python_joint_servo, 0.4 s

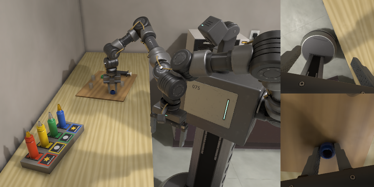R joints 52 135 -90 114 -54 13 29, 31 -677 26, 0 0 -100, -70 71 0, 32. L joints 138 -5 -105 105 -56 41 -154, 384 -45 213, 0 0 -100, 0 -100 0, 110. Torso joints 621. Base. Camera 938 256 742, -69 -53 -49, -62 79 1
right.servo_j([0.908, 2.360, -1.577, 1.994, -0.940, 0.219, 0.498])
right.gripper.move(0.032)
left.servo_j([2.404, -0.086, -1.833, 1.835, -0.986, 0.708, -2.687])
left.gripper.move(0.110)
torso.move(0.621)
base.move(0.000, 0.000, 0.000)

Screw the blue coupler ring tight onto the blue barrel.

right.servo_j([0.842, 2.359, -1.469, 2.026, -0.956, 0.255, 0.370])
right.gripper.move(0.000)
left.servo_j([2.403, -0.086, -1.834, 1.832, -0.986, 0.709, -2.689])
